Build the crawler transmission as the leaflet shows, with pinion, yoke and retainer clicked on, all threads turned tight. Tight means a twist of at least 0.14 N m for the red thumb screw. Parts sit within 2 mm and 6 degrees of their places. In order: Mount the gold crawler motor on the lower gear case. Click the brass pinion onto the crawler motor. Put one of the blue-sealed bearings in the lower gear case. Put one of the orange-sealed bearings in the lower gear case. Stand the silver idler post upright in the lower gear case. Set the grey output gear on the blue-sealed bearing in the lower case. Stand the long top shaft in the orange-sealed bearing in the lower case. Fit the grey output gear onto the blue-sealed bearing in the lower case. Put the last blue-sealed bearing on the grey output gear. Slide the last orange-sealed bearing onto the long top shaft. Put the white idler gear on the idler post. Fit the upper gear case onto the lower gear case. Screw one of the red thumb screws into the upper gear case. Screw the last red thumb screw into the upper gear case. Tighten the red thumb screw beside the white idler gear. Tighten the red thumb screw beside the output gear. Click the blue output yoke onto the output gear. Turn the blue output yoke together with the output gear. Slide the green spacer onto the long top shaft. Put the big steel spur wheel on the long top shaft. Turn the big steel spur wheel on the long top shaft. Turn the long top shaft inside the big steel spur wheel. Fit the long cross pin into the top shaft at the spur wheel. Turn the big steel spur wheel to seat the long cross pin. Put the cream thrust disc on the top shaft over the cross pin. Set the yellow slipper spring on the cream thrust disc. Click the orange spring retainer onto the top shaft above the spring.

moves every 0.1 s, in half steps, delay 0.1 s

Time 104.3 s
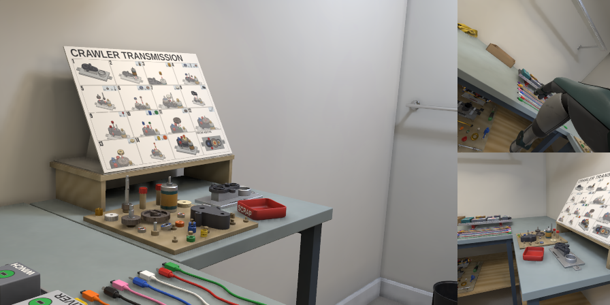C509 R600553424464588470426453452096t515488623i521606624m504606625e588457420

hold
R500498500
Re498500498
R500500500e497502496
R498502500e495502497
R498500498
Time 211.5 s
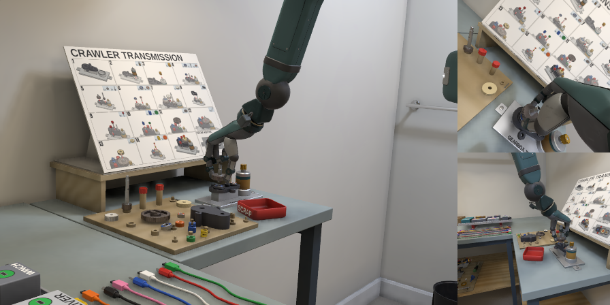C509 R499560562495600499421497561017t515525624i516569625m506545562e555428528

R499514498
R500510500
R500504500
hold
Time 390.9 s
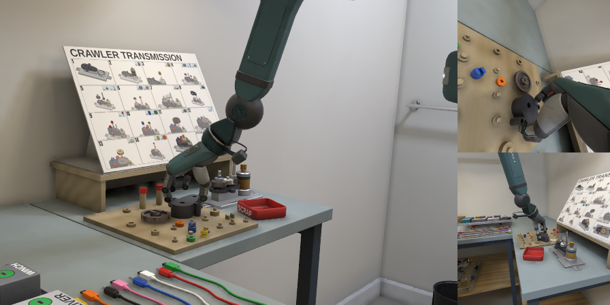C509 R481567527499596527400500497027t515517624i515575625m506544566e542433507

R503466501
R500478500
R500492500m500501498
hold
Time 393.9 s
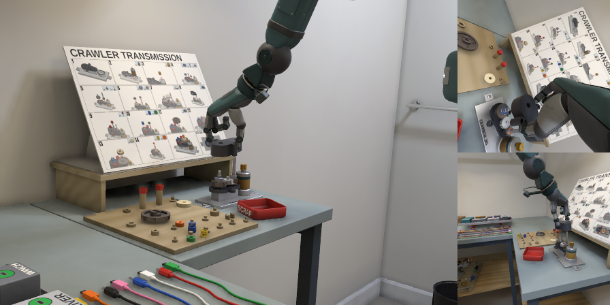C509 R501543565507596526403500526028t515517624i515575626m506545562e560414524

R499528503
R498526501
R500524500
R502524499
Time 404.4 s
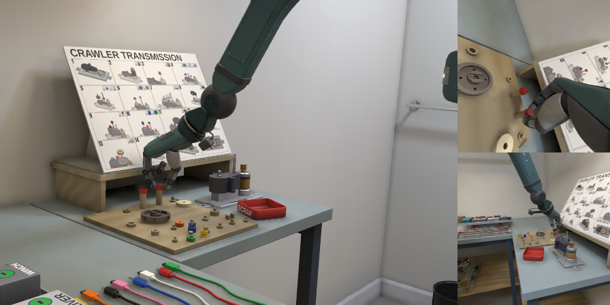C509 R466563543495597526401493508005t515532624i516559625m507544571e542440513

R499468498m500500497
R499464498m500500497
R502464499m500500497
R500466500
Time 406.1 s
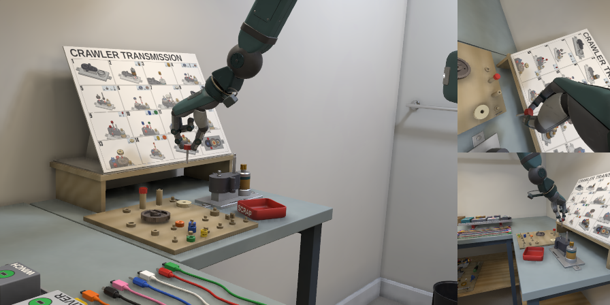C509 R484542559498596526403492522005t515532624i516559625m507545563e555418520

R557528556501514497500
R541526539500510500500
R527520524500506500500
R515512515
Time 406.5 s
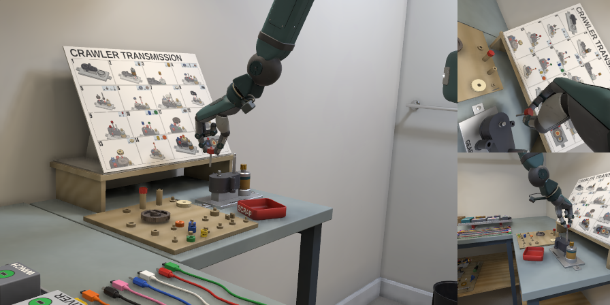C509 R494547568500596526405492530005t515532624i516559625m507545563e557420526

R507506510
R505502504500500500500
hold
R500498500500500500500
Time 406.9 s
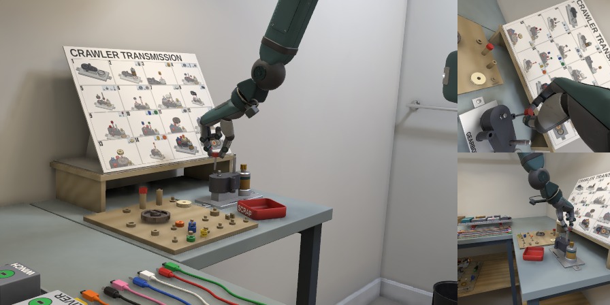C509 R496548570501596527405492531005t515532624i516559625m507545563e557421526

hold
R500500500
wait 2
R499506498t503512497
R499512498
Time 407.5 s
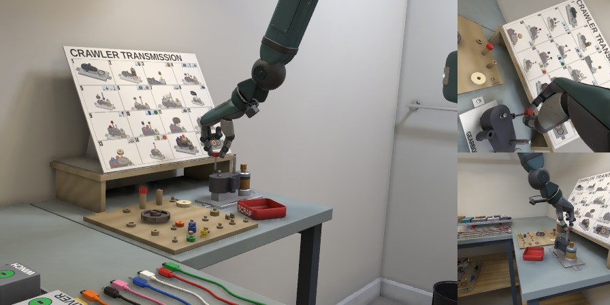C509 R496548570501596527405492531005t516532624i516559625m507545563e557421527

R500514500
R498512501
hold
R500504500t500511497
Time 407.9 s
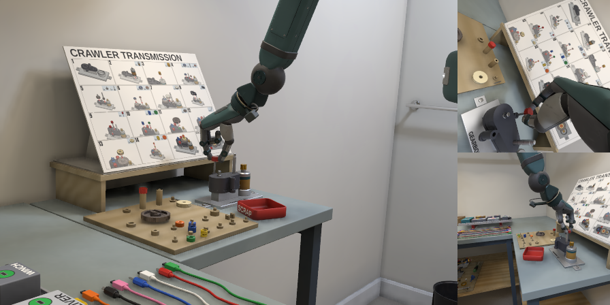C509 R495551570501596527405493531005t517532624i516560625m507545563e556423527

hold
hold
R500510500
R500520500
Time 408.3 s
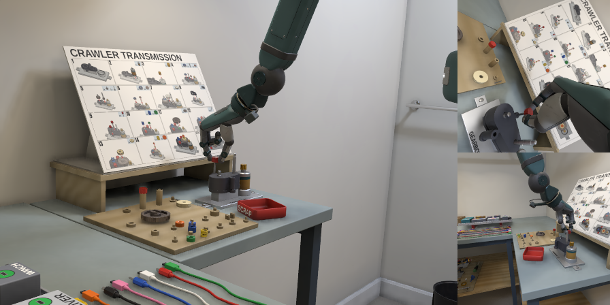C509 R496552570501596527405492531005t517532624i516560625m507545563e556424527

R500526500
R500524500
R500518500
R500510500
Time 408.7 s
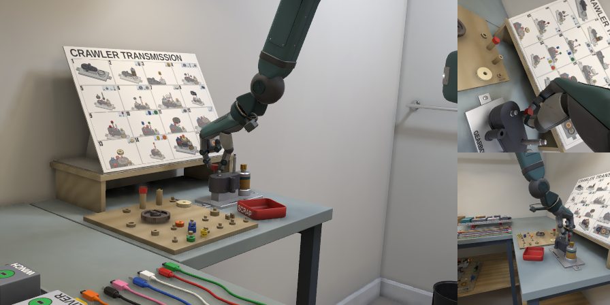C509 R495556570501596527405492531005t517532624i516560625m507545563e555428528

hold
hold
hold
Rt500506498i501494498
R500502500t499500500i500499500
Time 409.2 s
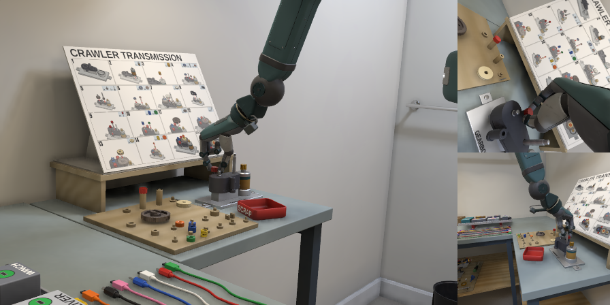C509 R495557570501596527405492531005t516532624i516560625m507545563e555428528

R500502500497500499500t500498500i500502500
R498500501493502495500
R498500501490504490500
R496500502487504489500
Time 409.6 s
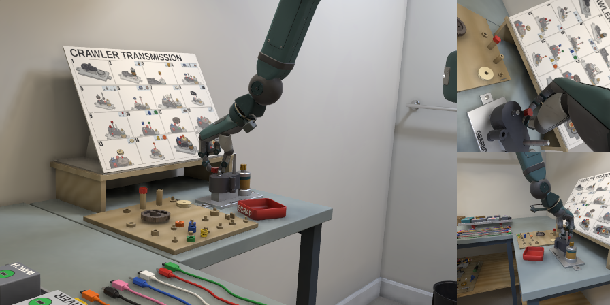C509 R495557570505597523405497532009t516530624i516562625m507545563e555428528

R496500502487506489500
R496500502487506489500
R501498493491504491500
R507498478495500496500
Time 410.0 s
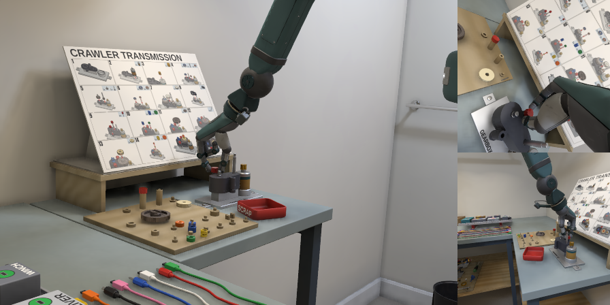C509 R495557569513598514407507535009t516529624i516562625m507545563e555428528

R512500480t501502500
R514500501t500502500
R516500521500504500500i500496499
R517500532500506500500i500493499
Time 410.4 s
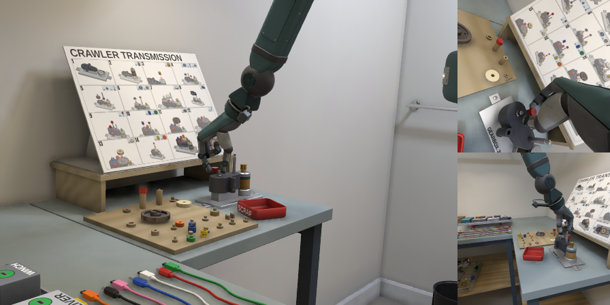C509 R497557568513598514407507536010t516531624i516567626m507545563e555427528

R505502531i500491498
R481500524i501490498
R467500511500498500500i501493498
R472500490500496500500i500501500m500499504
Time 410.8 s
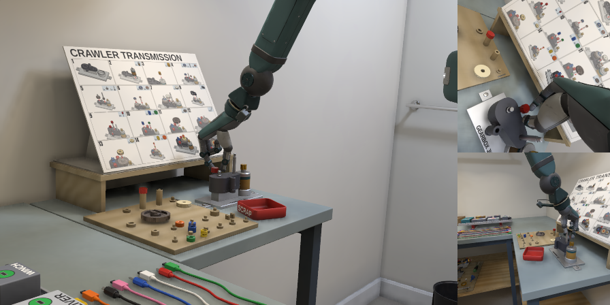C509 R495557573514598513407508537006t516530624i516558624m507545563e555429530

R481500478500496500500t500501500i499504501m500499505
R484500470500494500500i499505501
R496500471t507507499
R519498472t509510499i500501500
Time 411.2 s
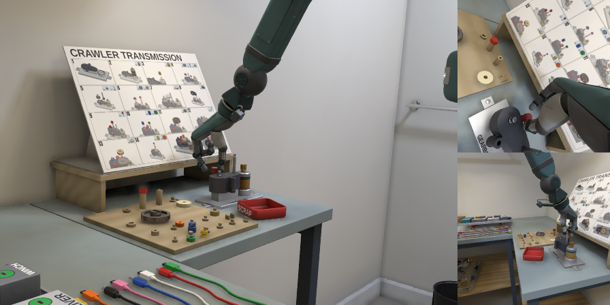C509 R493557568514598514406508534014t512525625i515563625m507544567e554429527

R530498488501502502500t507510498
R529500512500506500500t501503499m500500502
R519500526500506500500t499499500
R517502532499506498500t498497501
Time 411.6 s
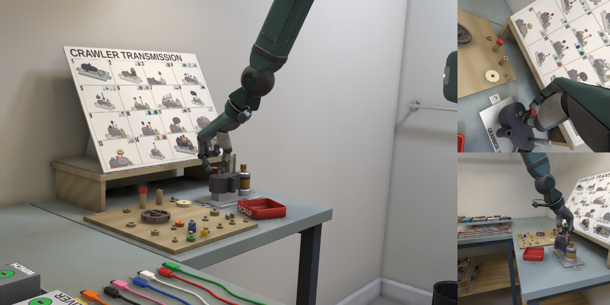C509 R497557568513598514407507536007t518533624i515567626m507544569e555427528

R507502530t498498501i500495499
R485500526i500494499
R467498511m500500501
R470500491500496500500i500499500m499500502
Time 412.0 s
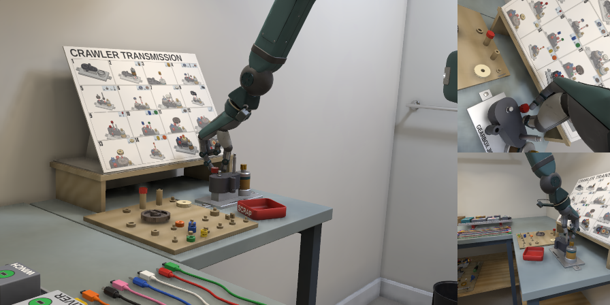C509 R495557573514598513408508537007t515531625i515562625m507544570e555429530

R481500476501494502500i500501500
R484500470501494502500m500500502
R497500470500496500500t507506499m500500502
R519498472t510510498
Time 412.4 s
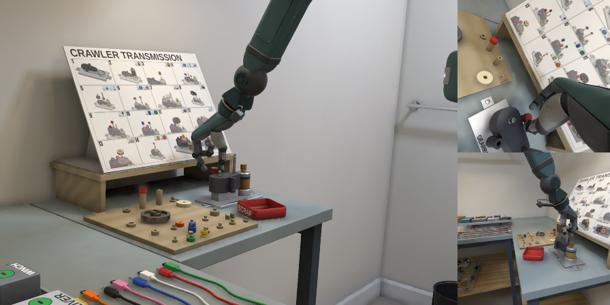C509 R493557568513598513406508534014t512524625i515563625m506544572e554429527

R530498488500502500500t507510498
R529500512500504500500t501503499
R519500526500506500500t498499500m500500501
R517502532500508500500t497498501
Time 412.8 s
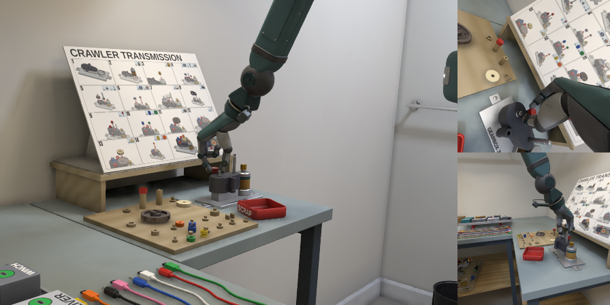C509 R497557568513598514407508536008t517532624i515567626m506544573e555427528

R516502526i499495499
R513500516i500494499
R505500504i500495499
R500500500i500499500
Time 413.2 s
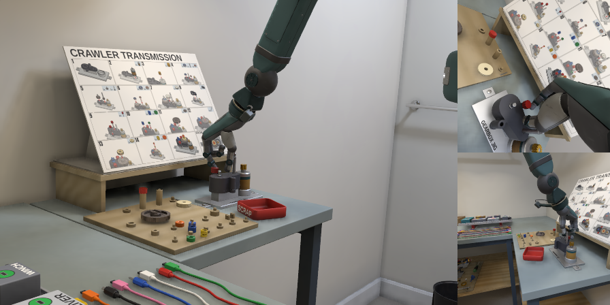C509 R499557572514598513408508538007t515531625i515562625m506544574e556427530

hold
R489498506i500501500
R472500511i500501500
R463500506500498500500m500500501
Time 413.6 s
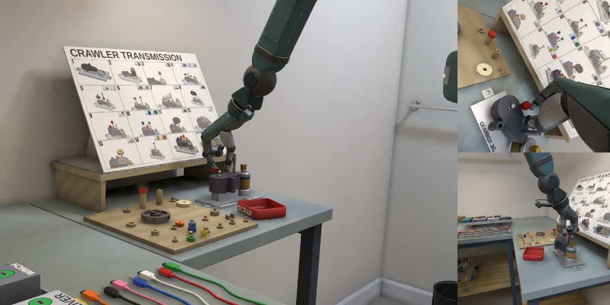C509 R497557573513598513408508538007t515531625i515562625m506544574e556429530

R472500490500494500500
R482498475500494500500
R486500469500494500500
R496500468t507506499
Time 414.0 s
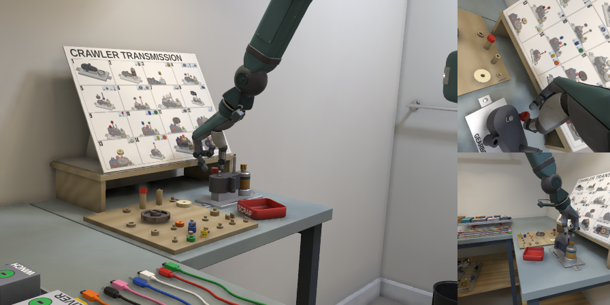C509 R493557570513598513406508535015t508523625i515563625m506544574e554430528

R519498472t510510498
R531498490500502500500t507510498
R529500512500504500500t502503499
R518500525500506500500t499499500
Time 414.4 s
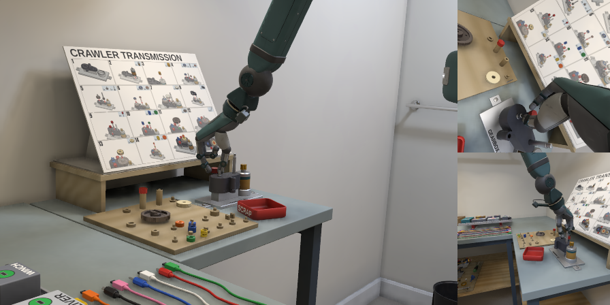C509 R496557567513598514407508535007t518533624i516565626m506544575e555427528

R516502530500506500500t498498501
R507502530t498498501i500495499
R485500526i500494499
R467498511
